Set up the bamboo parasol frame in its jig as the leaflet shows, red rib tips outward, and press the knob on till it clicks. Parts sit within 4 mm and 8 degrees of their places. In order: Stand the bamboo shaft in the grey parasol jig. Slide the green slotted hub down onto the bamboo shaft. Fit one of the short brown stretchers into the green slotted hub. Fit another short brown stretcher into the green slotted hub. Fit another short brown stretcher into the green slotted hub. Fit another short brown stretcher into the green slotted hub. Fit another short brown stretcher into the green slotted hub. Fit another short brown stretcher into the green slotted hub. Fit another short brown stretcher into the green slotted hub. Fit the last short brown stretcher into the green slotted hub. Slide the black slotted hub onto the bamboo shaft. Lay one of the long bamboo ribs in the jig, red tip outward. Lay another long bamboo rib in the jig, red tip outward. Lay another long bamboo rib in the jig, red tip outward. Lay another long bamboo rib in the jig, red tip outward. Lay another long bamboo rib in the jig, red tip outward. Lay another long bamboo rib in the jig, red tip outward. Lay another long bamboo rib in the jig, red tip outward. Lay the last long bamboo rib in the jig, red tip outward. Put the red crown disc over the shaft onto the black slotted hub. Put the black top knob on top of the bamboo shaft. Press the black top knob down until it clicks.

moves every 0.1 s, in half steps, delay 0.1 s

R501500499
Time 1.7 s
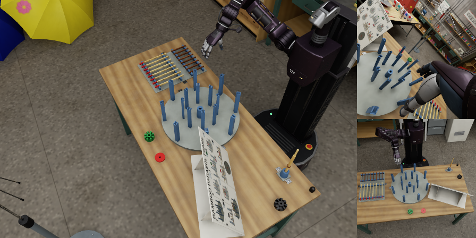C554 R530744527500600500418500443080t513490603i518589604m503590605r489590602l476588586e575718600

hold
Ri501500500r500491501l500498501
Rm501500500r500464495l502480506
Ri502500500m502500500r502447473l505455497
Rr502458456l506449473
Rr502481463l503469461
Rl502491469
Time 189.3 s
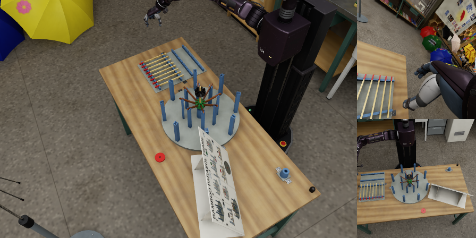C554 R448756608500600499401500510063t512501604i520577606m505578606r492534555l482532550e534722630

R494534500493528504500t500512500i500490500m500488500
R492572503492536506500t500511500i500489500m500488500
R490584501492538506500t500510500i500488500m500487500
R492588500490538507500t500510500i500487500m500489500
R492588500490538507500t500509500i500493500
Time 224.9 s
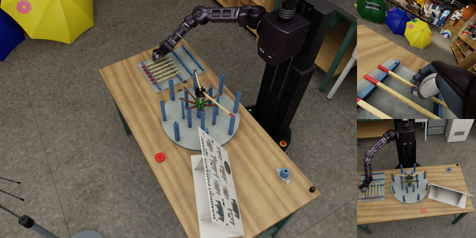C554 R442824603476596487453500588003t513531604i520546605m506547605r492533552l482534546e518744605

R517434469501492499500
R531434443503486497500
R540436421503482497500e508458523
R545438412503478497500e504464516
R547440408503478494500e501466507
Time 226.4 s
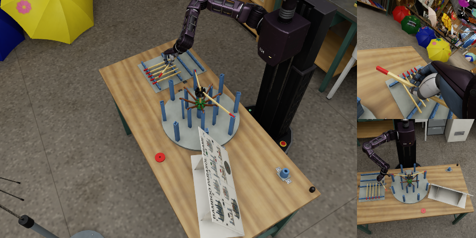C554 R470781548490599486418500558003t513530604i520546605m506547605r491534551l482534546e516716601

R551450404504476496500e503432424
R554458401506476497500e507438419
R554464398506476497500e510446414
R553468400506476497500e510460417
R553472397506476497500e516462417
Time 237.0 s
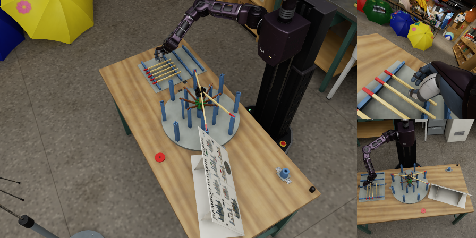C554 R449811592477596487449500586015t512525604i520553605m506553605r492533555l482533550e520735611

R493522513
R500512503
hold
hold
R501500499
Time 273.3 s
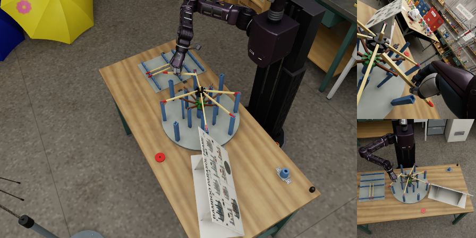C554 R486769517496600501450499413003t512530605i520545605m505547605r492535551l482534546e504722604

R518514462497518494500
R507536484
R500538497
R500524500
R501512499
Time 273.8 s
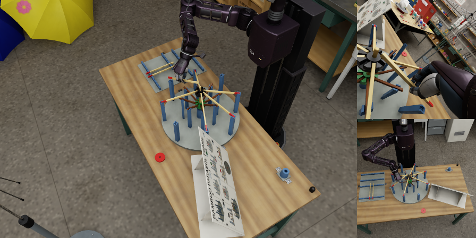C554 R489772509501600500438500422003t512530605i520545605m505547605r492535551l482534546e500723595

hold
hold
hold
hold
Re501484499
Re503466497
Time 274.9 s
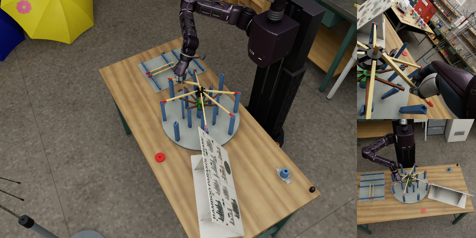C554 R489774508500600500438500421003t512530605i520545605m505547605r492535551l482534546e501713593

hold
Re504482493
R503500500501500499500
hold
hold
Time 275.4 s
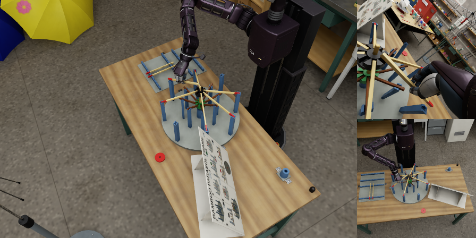C554 R489774509501600500438501421003t512530605i520545605m505547605r492535551l482534546e503705590

hold
R501502499503506503500
R501506499504510501500e496508493
R503508497506512500500e493516493
R504506499506510500500e493518493
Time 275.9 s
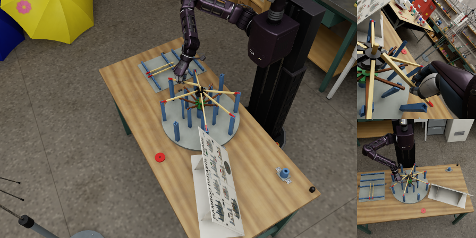C554 R489775509500600502435502424003t512530605i520545605m505547605r492535551l482534546e502705589

R503506500504506501500
R503506500
hold
R501502499500502500500
hold
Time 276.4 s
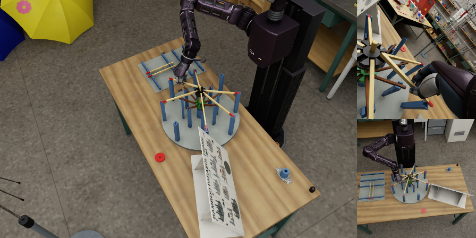C554 R489776509500600505432504427003t512530605i520545605m505547605r492535551l482534546e501708588

hold
hold
R504502499501498499500
R504504499504498499500
R503510497
R501512499
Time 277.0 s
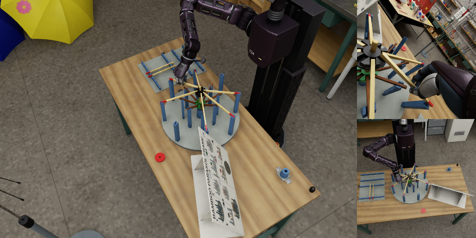C554 R489777509501600506432505427003t512530605i520545605m505547605r492535551l482534546e501708587

R504510499
R507508499
R507506496
R504508496
R501506499
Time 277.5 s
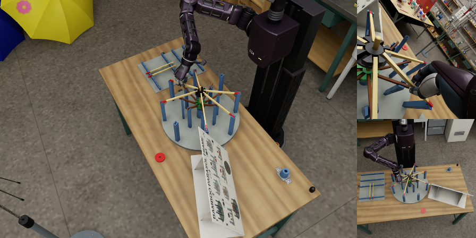C554 R490780508501600507432506427003t512530605i520545605m505547605r492535551l482534546e501709586

hold
R503500500
hold
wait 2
R503502500
Rt501504499i500498500m500499500
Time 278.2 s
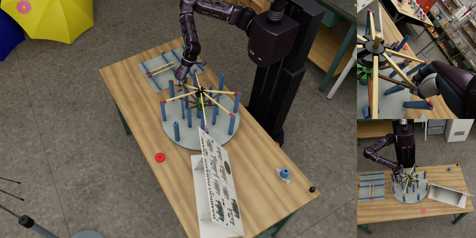C554 R490780508501600507432506427003t512530605i520545605m505547605r492535551l482534546e500710586

R501502499t500501500i500499500
R501500499t500499500i500501500m500501500
Rt500497500i500503500m500503500
Rt500495500i500505500m500505500
Ri500507500m500505500r500500502l500500501
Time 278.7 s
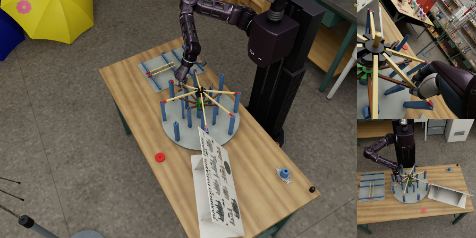C554 R490781508501600507432506427007t512528605i520547606m505549605r492535551l482534546e500710586

Rt501498500l500499502
hold
Rr500500502l501499502
Rl500500501
Rl500500501
Rr500499501l500500501
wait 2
R503476500
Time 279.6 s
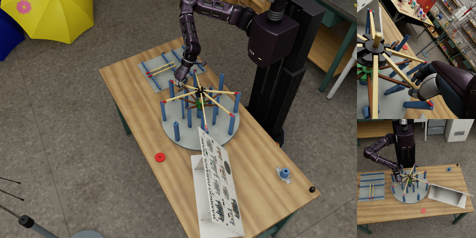C554 R490781508501600506432506427015t513525605i520553606m505553605r492534555l482533550e500710586

R501454501500502500500
R497446511496508501500e514472525
R490458527492518503500
R483480542490528504500
R479500552492536503500
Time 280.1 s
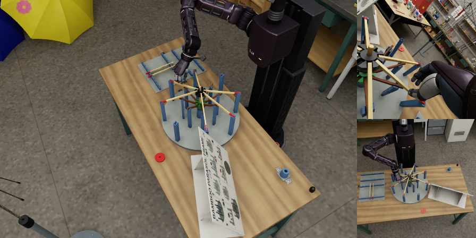C554 R489772511501600504428503431015t513525605i520553606m505553605r492534555l482533550e503706590

R474514557493540499500e506538551
R473516558494540497500
R473518558494540497500
R474516557496538499500
R474520557496540499500
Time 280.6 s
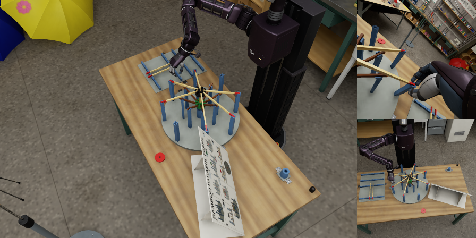C554 R482774524501600497410500457015t513525605i520553606m505553605r492534555l482533550e505713602

R474522557496540499500
R473526558494540500500
R473528558493538501500
R474532557494540503500e513520530
R474532557494540503500e511516523
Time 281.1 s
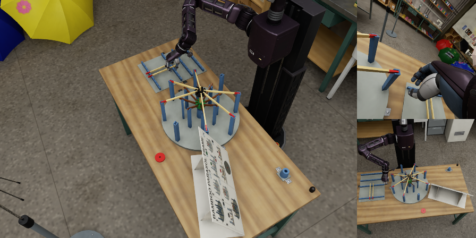C554 R475780539500600491401499490015t513525605i520553606m505553605r492534555l482533550e508720611

R474536557494540503500
R474538557494540503500
R474538557496540504500
R474538557496540504500
R476538555494538503500
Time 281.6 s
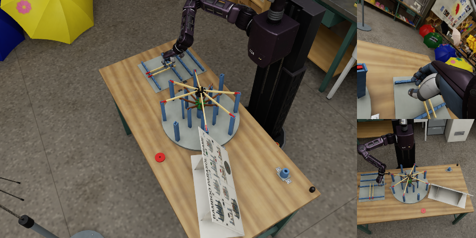C554 R468790553494599487403497524015t513525605i520553606m505553605r492534555l482533550e510724615

R476538558494538503500
R476538558494540503500
R474536557496540504500
R473536555494540503500e500510500
R473536555493540504500e496508499
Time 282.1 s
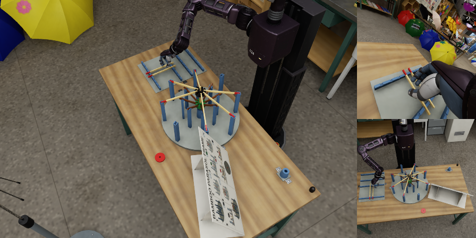C554 R461799567487598485417497555015t513525605i520553606m505553605r492534555l482533550e512729618

R476538555493540504500e496508496
R477536554496538504500
R479532549497534503500
R480530542497530503500e499518496
R484530535496526501500
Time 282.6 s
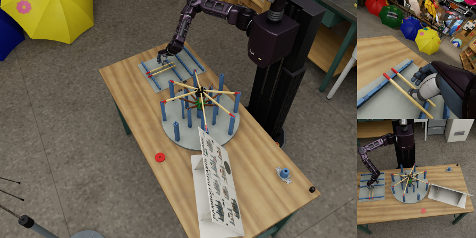C554 R454808581479597486439499579015t513525605i520553606m505553605r492534555l482533550e511731616

R489530528497520503500
R493522516499512501500
R499516507
R501508501
R501504499
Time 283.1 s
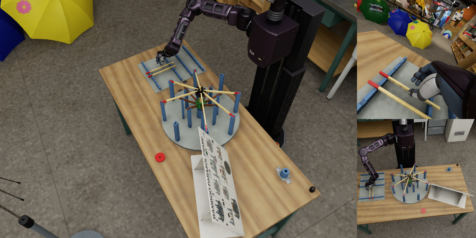C554 R451815587476596487452500587015t513525605i520553606m505553605r492534555l482533550e510735615

hold
hold
hold
R499514501
R497530503499502501500
R497538503e497526492
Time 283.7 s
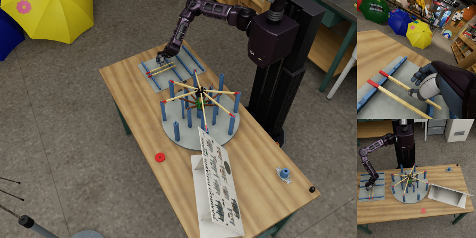C554 R451816587476596487451500587015t513525605i520553606m505553605r492534555l482533550e509735614

R499534501
R501524501
R503514500
hold
hold
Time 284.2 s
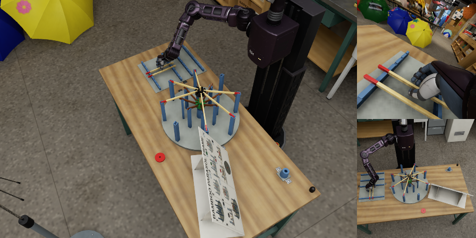C554 R450824588476596486452500588015t513525605i520553606m505553605r492534555l482533550e508740612

hold
Rt500506500i500493500m500495500
hold
R500500500t500506500i500493499m500495500
Rt500506500i499493499m500495500
R501500499t500501500i499498500m500495500
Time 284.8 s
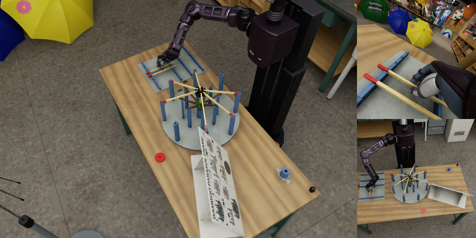C554 R450824588476596486452500588005t513530605i520547606m505548605r492534555l482533550e508740612

Rt500502499i499498499m500498499
Rt501507497i499496498m500498498r500500499l500500499
Rr500500498l500500498
Rt500507498r500500497
Rl501500498
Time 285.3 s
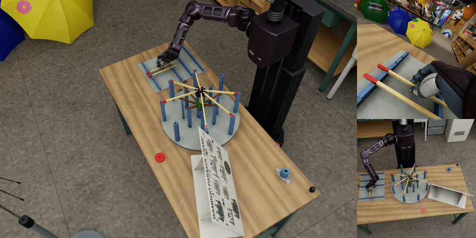C554 R450825588476596486452500588002t513531605i520546606m505546605r492534554l482533549e508740612

hold
Rr499501499l500501499
hold
R501498499
hold
R501494499
R501474499
R504452496500496500500
R514438489501486499500
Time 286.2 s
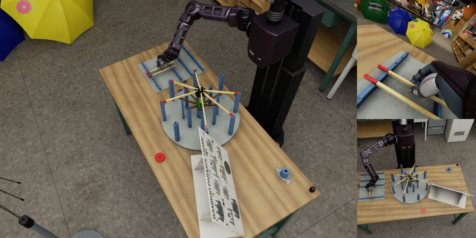C554 R450823588476596486452500588002t512531605i520546606m505546605r491535552l482534547e509739612

R524438479503472500500
R530444473504464499500
R530450470504460499500
R531454469504460499500
R531456469501460499500
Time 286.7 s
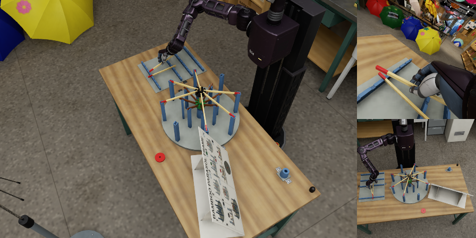C554 R456809583480597484433499575002t512531605i520546606m505547605r491535552l482534547e515734621

R531456469501458499500
R531454469501458499500
R533454468504458499500
R533454468504460499500
R531456469503460497500
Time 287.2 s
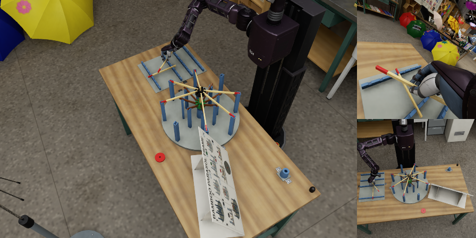C554 R463798576487597480412498547002t512531605i520546606m505547605r491535552l482534547e522733629

R530456470501460499500
R531454469501458499500
R531456469504460499500
R531456466504458499500
R531456466503458497500
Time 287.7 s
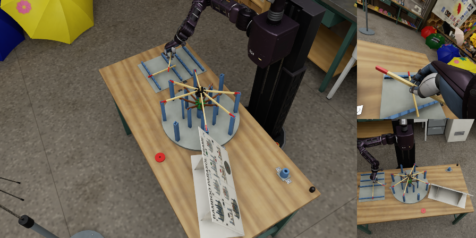C554 R471787568495598480401498514002t512531605i520546606m505547605r491535552l482534547e527732634

R533456468503458497500
R533456468501460499500
R531460466503460500500
R531464466503458500500t502506498r500500499l500500499
R530472468503458500500
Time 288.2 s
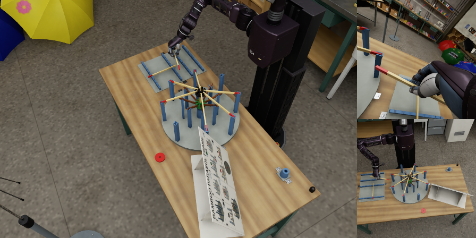C554 R479776561503598483402499478002t512531605i520546606m505547605r491535552l482534547e529731635

R531478469503460500500
R533482468503460500500
R533486468503460500500
R531490466501458501500
R531492466501458501500
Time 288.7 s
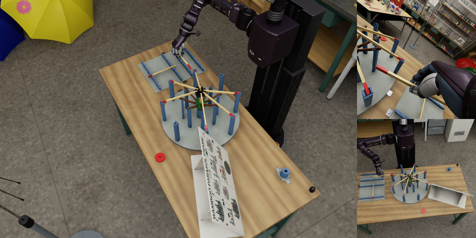C554 R487771553508599488416500446002t513531605i520546606m505547605r491535551l482534546e528730634

R533494468503460503500
R533494468501460501500
R533494468500460503500
R533494468500458503500e487490487
R533496468499460504500e486488486
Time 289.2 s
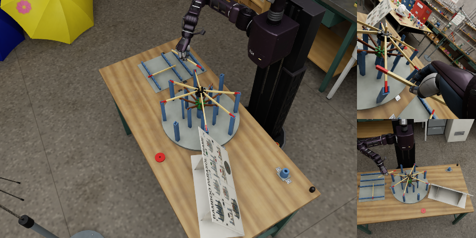C554 R495769545509599492440499420002t513531605i520546606m505547605r491535551l482534546e525729632

R533496468500460503500e484488484
R533498468500460503500e483490480
R533496468500458503500
R533496468499458504500
R534496469500460503500
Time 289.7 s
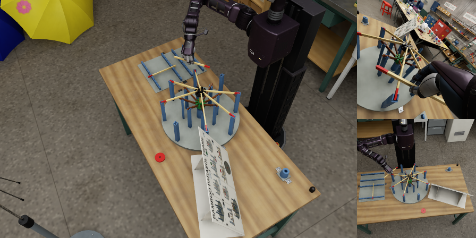C554 R502768538508600495471498404002t513531605i520546606m505547605r491535551l482534546e520726627

R534496469500460503500
R533496468500460503500
R533496468500460503500
R533498468500460503500
R535498468500458503500
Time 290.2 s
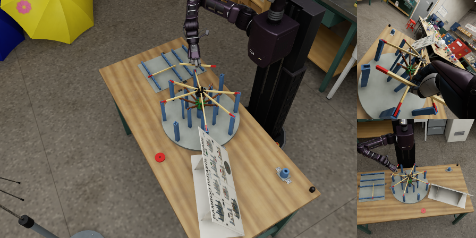C554 R510767530506600498506497400002t513531605i520546606m505547605r491535551l482534546e513724620

R535496468499458504500e475486460
R534496469499460504500e476484459
R533496468499460504500t500506499i499497499
R533498468500460503500
R533496468500460503500
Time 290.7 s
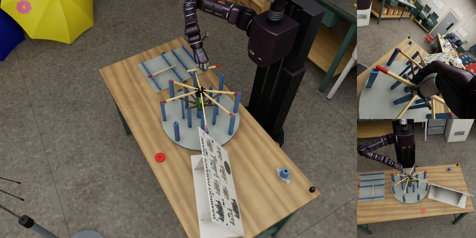C554 R518767523504600499541498409002t513531605i520546606m505547605r491535551l482534546e507721609

R534496469500460503500
R534498469500460503500
R533500470500462503500
R528506475500468503500
R521522482500482503500
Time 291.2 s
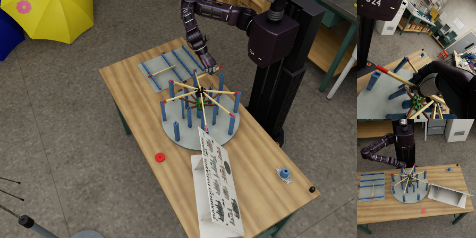C554 R526766515501600500569499428002t512531605i520546606m505547605r491535551l482534546e501720596

R516538490501494501500e494508480
R508538497501500501500
R504524499501502501500
R503512500
hold
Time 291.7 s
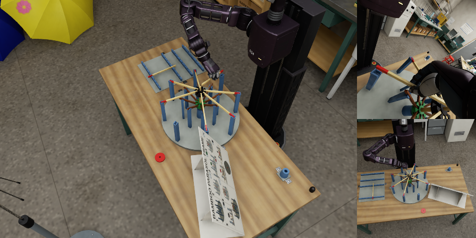C554 R529773513500600501575501433002t512531605i520546606m505547605r491535551l482534546e499722591

hold
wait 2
R503506500501500501500
R506512500
R507514501501500501500
hold
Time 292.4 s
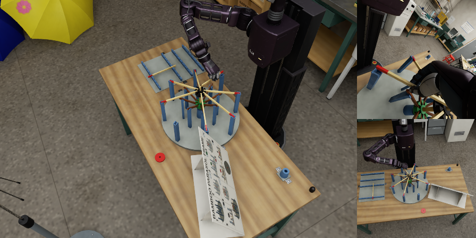C554 R529775513499600502574502433002t512531605i520546606m505547605r491535551l482534546e499722590

R503504500
hold
hold
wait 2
R501502499501500501500
R501504499
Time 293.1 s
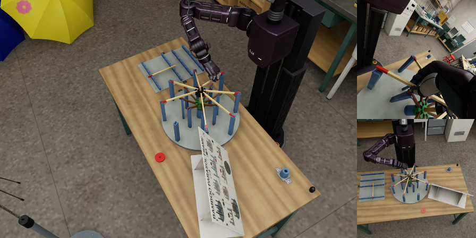C554 R529776513499600502574502433002t512531605i520546606m505547605r491535551l482534546e499723590

R503510497
R503514497
R500512497
R497506494
R497506494501500501500
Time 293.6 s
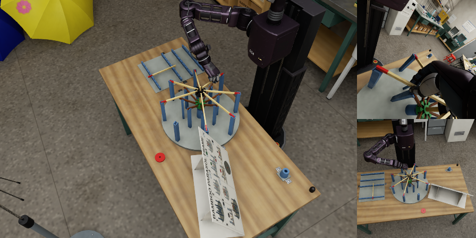C554 R529779513499600503574503433002t512531605i520546606m505547605r491535551l482534546e499724589

R500508497
hold
R503504500
hold
hold
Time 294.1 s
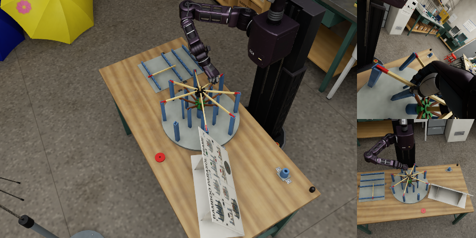C554 R529780513498600503574504433002t512531605i520546606m505547605r491535551l482534546e499725589

hold
R501500499
R501502499t501505498i500498499m500498499
Rt500502500i500499500m500499500
Rt500499500i500501500m500501500
Rt500497500i500503500m500503500
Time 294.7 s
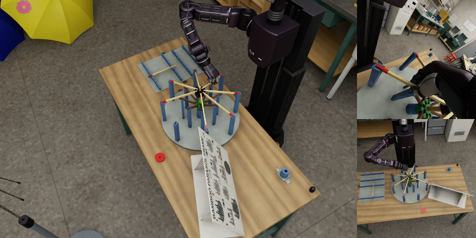C554 R529781513498600503574504433003t512531605i520547606m505547605r491535551l482534546e499725589

Rt500495500i500505500m500505500
Rt500494500i500506500m500506500r500500502l500500501
Rt500496500m500503500
Rt500499500l500500502
Rt500500499r500500502
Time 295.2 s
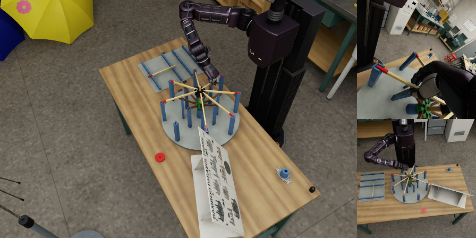C554 R529781513498600503574504433015t512525605i520553606m505553605r491534552l481534547e499725589

hold
Rr500500502l501500501
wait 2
Rr500499501l500500501e500488503
Rt500501500e501472496
Re503458492
Rl500499500e504454490
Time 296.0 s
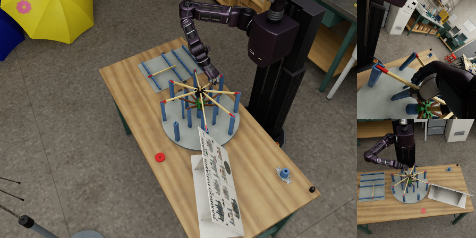C554 R529781513498600503574504433015t512525604i520553606m505553605r491534555l482534549e499722588

Re504462493
Rl501499500
Rl501500501
hold
hold
R504478499
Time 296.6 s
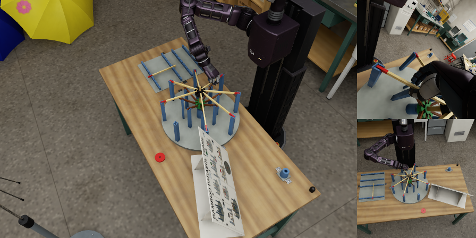C554 R529781513498600503574504433015t512526604i520554606m505553605r491533556l482533550e499715586

R500456503500502500500
R482446518497504500500
R459456538493506499500e520498571
R438476559490508501500e527514589
R425498572492510503500e531526591
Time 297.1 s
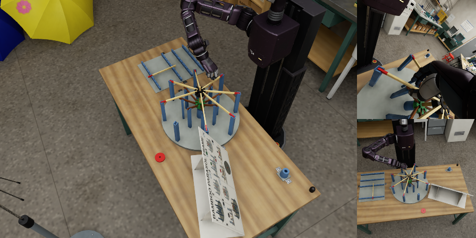C554 R525772516498600501573502431015t512526604i520554606m505553605r491533556l482533550e502714594

R421512576494510506500
R419518575496510507500
R419522575494510508500
R419524575494510508500
R421532573494510508500
